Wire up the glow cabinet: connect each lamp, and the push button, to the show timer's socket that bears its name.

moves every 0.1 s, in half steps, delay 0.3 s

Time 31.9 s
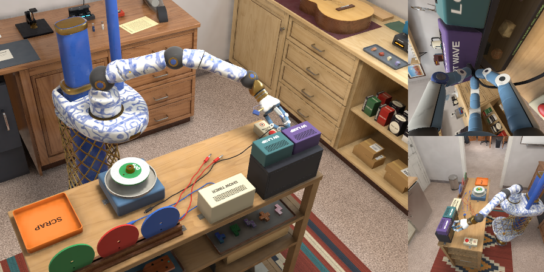C540 R596799626561551439498578563008t500481647i508502646m492502646e482752671

hold
hold
R512506496
R514508494
R518508490
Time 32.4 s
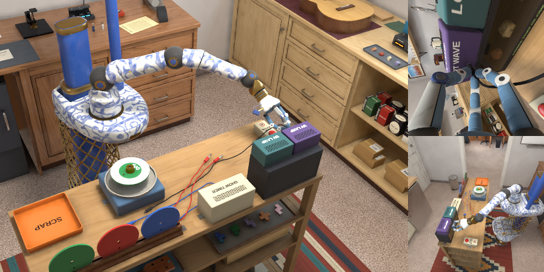C540 R596799626561551439498578563007t500481647i508502646m493502646e482752671

R518506486
R518506484
R518504480
R516504480i498496498m498499500
R516504478
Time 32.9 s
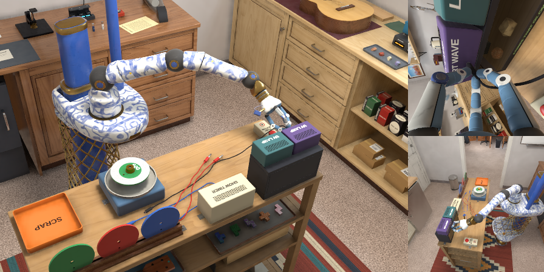C540 R598800625561551439498577563005t500481647i505506646m498503644e483755670

R516506480500500500500t500501499i498495498
hold
Ri496492496
Ri494487494
R510504492i493483491
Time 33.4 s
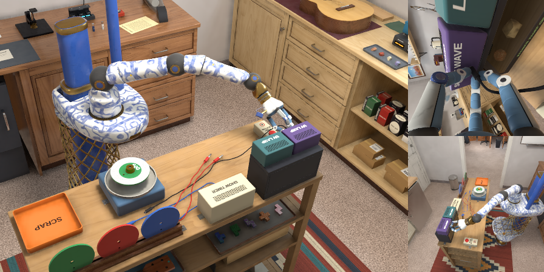C540 R599800623561551439498578563007t500482646i506508646m494502645e484758668

Ri491480489
Rt500501501i490479488
Rt500503501i490479487
hold
hold
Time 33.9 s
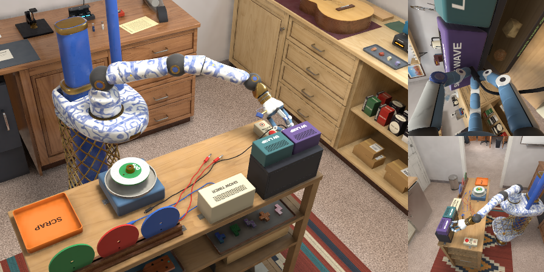C540 R600800623561551439498578563007t500480646i506505645m493501645e484759668

hold
R506508490
R504510490
R506510486
R508508482t500505497i497500499
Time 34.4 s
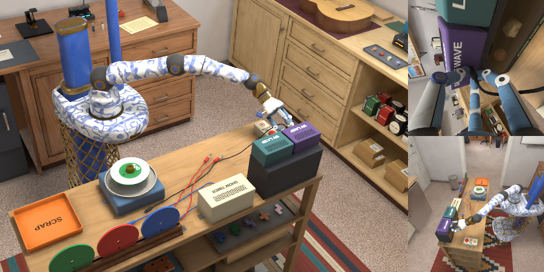C540 R600800623561550439499578563007t500479648i505502645m493501645e484758668

R510508482t500507495i496500498
R512510482t500508494i495499497
Rt500507496i493493496
Rt500505499i493487494
Rt500503502i493482492
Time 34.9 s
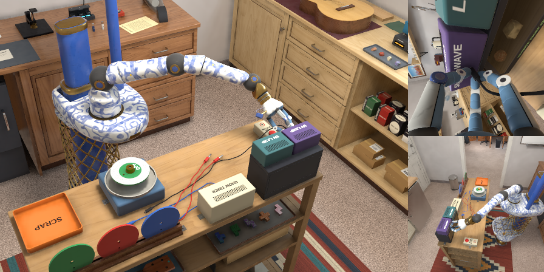C540 R600800622561550439499578563006t500483644i505508645m493502645e484759667

hold
Rt500497503i499493498
Rt500496503i498490496
Rt500495503i498486494
R504504488i497483492
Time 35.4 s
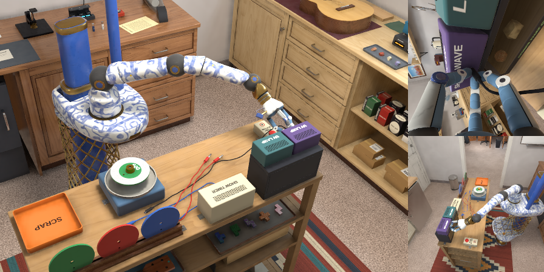C540 R600800622561550439499578563006t500483646i505507646m493502645e484759667

R498498486t500497501i495481490
R498498482t500499500i493480489
R504498480
R506498478
R508500478
R512504480t500502500i499501501
